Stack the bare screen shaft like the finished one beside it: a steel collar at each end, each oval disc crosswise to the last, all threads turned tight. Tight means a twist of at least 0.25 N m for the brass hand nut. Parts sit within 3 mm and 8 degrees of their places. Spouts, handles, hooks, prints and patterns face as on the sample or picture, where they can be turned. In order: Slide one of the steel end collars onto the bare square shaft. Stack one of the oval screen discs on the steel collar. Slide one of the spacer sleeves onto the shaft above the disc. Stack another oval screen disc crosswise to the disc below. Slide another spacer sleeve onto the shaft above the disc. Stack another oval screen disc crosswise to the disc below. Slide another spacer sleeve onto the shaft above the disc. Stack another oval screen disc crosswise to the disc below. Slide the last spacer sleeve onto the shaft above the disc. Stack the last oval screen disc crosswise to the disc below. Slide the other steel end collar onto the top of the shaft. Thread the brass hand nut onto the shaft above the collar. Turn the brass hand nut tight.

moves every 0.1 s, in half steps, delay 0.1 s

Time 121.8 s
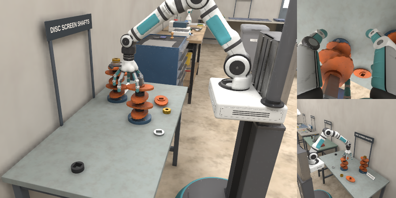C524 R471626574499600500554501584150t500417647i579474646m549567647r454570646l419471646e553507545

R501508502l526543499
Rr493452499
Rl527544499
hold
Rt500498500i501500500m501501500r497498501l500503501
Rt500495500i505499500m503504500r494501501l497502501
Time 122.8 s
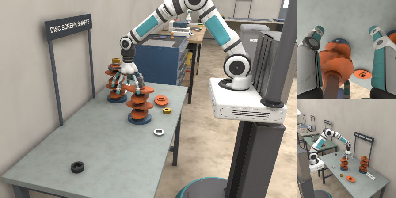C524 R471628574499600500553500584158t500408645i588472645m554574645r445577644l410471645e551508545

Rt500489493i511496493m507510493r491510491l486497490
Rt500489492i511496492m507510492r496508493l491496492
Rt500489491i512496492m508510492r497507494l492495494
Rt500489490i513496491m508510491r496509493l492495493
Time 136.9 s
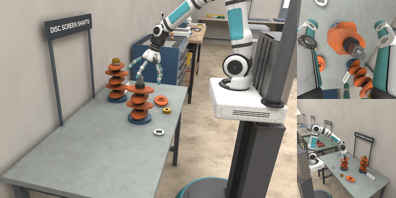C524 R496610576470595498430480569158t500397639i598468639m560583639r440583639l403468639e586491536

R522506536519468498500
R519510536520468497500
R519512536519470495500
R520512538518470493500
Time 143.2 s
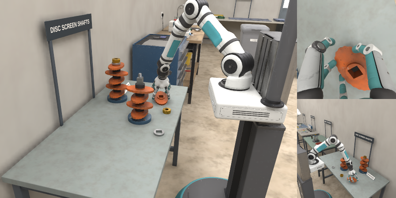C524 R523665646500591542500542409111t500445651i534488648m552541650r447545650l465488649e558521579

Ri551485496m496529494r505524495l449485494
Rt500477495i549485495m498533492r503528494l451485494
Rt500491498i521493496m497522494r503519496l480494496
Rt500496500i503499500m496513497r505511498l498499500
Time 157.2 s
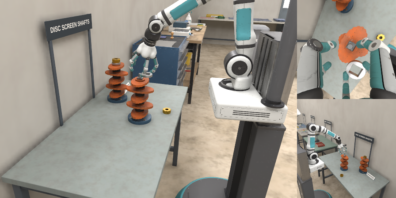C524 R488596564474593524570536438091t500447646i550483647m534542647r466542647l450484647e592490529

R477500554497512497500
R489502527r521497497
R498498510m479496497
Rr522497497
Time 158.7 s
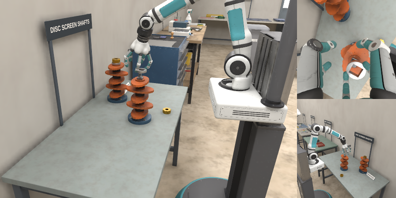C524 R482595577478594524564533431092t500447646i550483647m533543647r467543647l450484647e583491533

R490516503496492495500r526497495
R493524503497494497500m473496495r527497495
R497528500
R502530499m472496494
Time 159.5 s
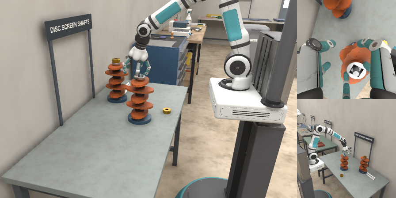C524 R480605577479595522568530433096t500443646i554482647m534545647r467544647l446482647e576493536

R497498505t500489500i511497500m483513498r515514498l489496500
R495494507t500489500i511496500m486515499r511517499l488496500
R497496505499500498500t500489500i511496500m490517499r507519499l489496500
R501498502t500491500i509497500m492517499r506519499l491497500
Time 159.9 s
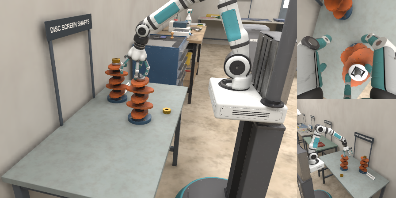C524 R478605579479595522568531433119t500429647i567478647m534557647r466557647l433478647e575494536

Rm495515499r505517498
Rm496511499r504512498
Rm499505500r501505499
Rm502500500r498500500
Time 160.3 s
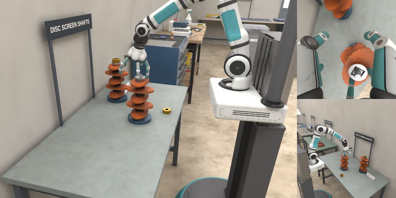C524 R478605579479595522568530433144t500422647i574476647m533573646r469575645l426476647e574494537

Rm503498500r495496501
Rm507493500r491491501
Rm510492501r491491501
Rm509493501
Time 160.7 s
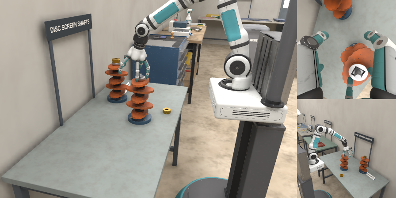C524 R478605579480595522568530433141t500422647i574476647m538569646r462569646l426476647e574494537

Rm506495500r494495500
Rr496497500
hold
R501496502
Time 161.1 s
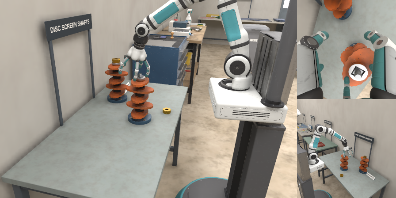C524 R478605579480595522568530433140t500422647i574476647m545563647r455563647l426476647e574494537

R497482513497502500500
R494464525492506499500
R516450539487514500500
R550444547484520500500t500501500i499500500m499499500r501499500
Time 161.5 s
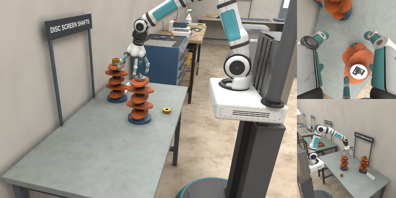C524 R477602581480596519567528431140t500422647i574476647m546563647r454563647l426476647e574494538

R579466547487522500500t500505500i496501500m497496500r503496500l503501500
R594500543490522500500t500508500i493502500m495494500r505494500l507502500
R595532539492522499500t500510500i491503500m494492500r506492500l510503500
R590550535493520498500t500509500i489504500m494491500r506491500l511504500
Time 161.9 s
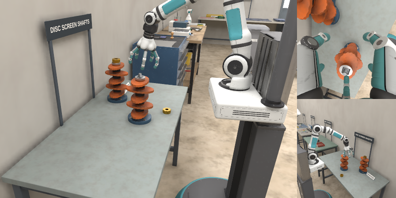C524 R494596592483598512553520418128t500428647i569477647m542558647r458558647l430477647e583492538

R582566529495518497500t500507500i489504500m493491500r507491500l511504500
R574576522495516497500t500505500i489504500m493490500r507490500l511504500
R565586514493514495500t500505500i489504500m493490500r507490500l511503500
R557592508494510492500t500506500i489504500m493490500r507490500l511503500
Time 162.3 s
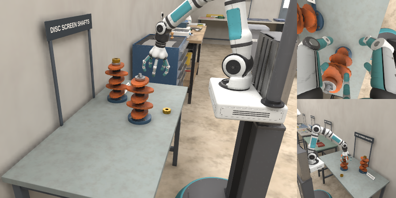C524 R509609597485598510544515411107t500436647i558481647m535549647r465549647l442481647e586491539

R548598500494506492500t500508500i489504500m493490500r507490500l511504500
R542600495495504494500t500508500i489503500m493490500r507490500l511504500
R538602490497502493500t500509500i495501500m497496500r503496500l505502500
R533602486495500491500t500510500i495501500m497496500r503496500l505502500
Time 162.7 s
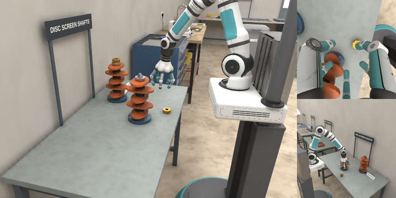C524 R521633597491599505539508408080t500445647i544486647m526536647r474536647l456486647e579495547

R532602485494500492500t500511500i496501500l504501500
R530600483494500492500t500502500i495502499m497496499r503496499l506502499
R524580486497500493500t500512497i480507494m488484494r512484494l520506494
R517554492498500494500t500502500i499500500m500500501r501500500l501500500
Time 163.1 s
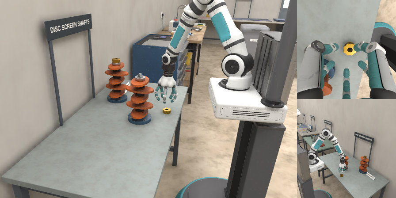C524 R528655593498600501539501408068t500454647i539487646m524533646r476533646l461487646e568503558

R509528495t500505499i496501499m498497499r502497499l504501499
Rt500498502i509497503m506508503r494508503l491497503
Rt500499501l494498501
hold
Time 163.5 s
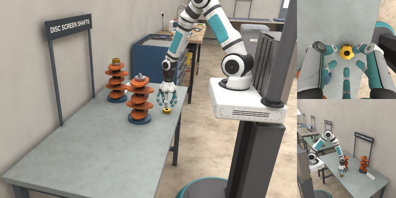C524 R529661592500600500540500408061t500459646i536488646m522530646r478530646l465488646e563507562

hold
R503510500i501500500
R503526500
R503536500
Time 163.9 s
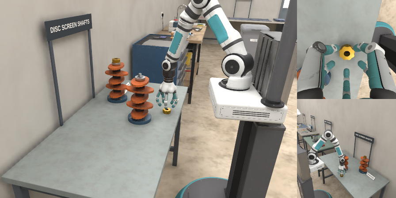C524 R529662593500600500540500408067t500458647i539487647m524533647r476533647l461487646e563507563

R504540499
R504534499
R502522499
R500508500
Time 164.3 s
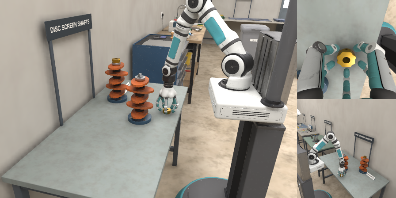C524 R530670593500600500539500408067t500458647i539487647m524533647r476534647l461487646e558512567

R502502499
hold
Rt500503500i497501500m498497500r502497500l502501500
Rt500507500i493502500m496494500r504495500l506502500
Rt500510500m497495500r506492500l509503500
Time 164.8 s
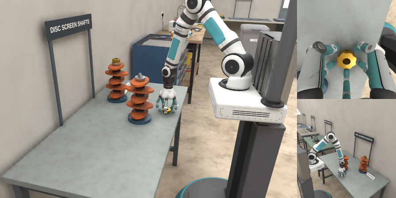C524 R530671592500600500539500408066t500459647i539487647m524533647r476533647l461487646e557513568

Rt500506500i495502500m496495500r503496500l504502500
Rt500505500i494502500m496495500r503495500l505502500
Rt500503499i495501499m497496499r502496499l504501499
Rt500513495i484505493m490486493r510486493l516505494
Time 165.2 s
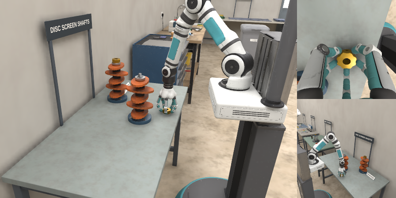C524 R530671593500600500539500408051t500467647i532490647m520527647r481527647l467490647e557513568

Rt500521490i474508486m484478486r517478486l525508487
Rt500518491i477507488m486480488r515480488l522507489
Rt500516492i480506490m487483489r513482489l519506490
Rt500515493i481506491m487483490r513483490l518505491
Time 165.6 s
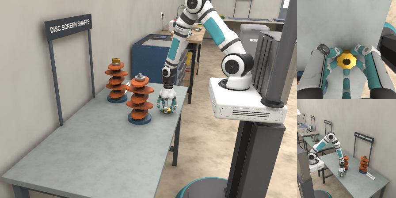C524 R530671592500600500539500408046t500469646i529491646m519525646r482525646l471491645e557514568

Rr513482490l519505491
Rt500517492i479507489m486481489r514481488l521506490
R502488499m486481488r515481488
R502466499501498502500
R499440496504496505500
R498416491505494506500
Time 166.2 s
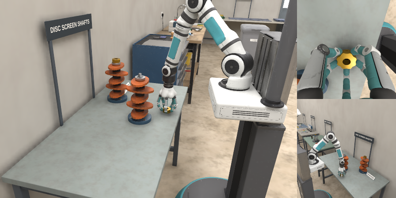C524 R530669593500600501540501408046t500469646i529491646m519525646r482525646l471491645e559511566

R494400487503494507500
R492394483503492507500
R489396480504492505500
R487398480504490505500
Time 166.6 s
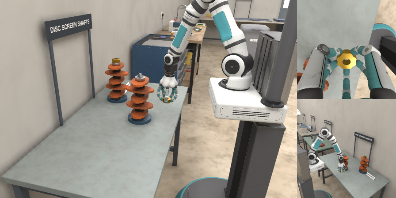C524 R528649590494600504544506410046t500469646i529491646m519525646r482525646l471491645e572499554

R484400480503490503500
R480400478500488503500
R473402476500486503500
R464406478500486500500
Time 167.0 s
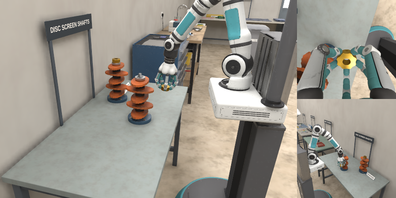C524 R524627585491599505551509414046t500469646i529491646m519525646r482525646l471491645e586492540

R457410475499484498500
R446416474497482497500
R439422472496482495500i478507489m485482488l522505489
R429432472498482494500
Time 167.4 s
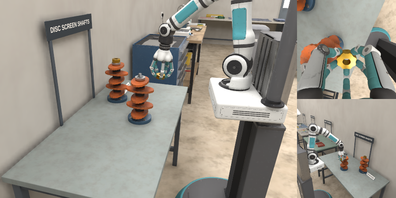C524 R515608580491600504561509421046t500469646i529491646m519525646r482525646l471491645e593490533

R422446470497480493500
R412464468495478491500
R417482470497480493500
R436496477498486494500
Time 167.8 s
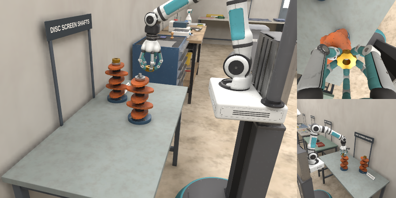C524 R501597574496600501571504429046t500469646i529491646m518525646r482525646l471491645e584491535

R463500486
R488498494500498500500t500518492m485481488r516481487
hold
R503496500
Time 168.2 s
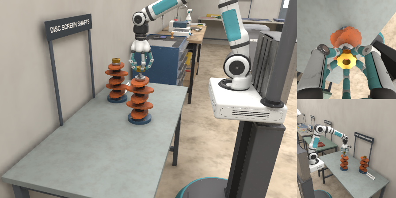C524 R488597569500600500577500436046t500469646i529491646m518525646r482525646l471491645e576494537

R501498502498500501500
hold
hold
R501502502
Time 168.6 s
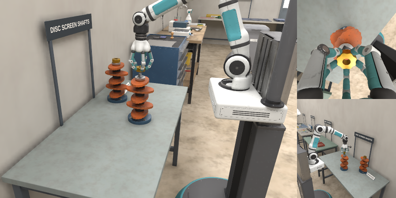C524 R488597569500600500577500436046t500469646i529491646m518525646r482525646l471491645e576494537

R500510503
R500514503
R498512501
R501512502
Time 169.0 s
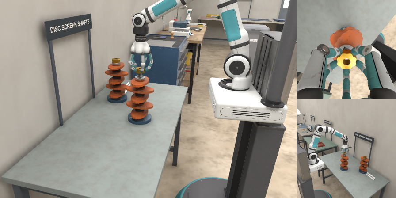C524 R488599570500600500577500436046t500469646i529491646m518525646r482525646l471491645e575494537

R503514500
R503512500
R503508500
hold
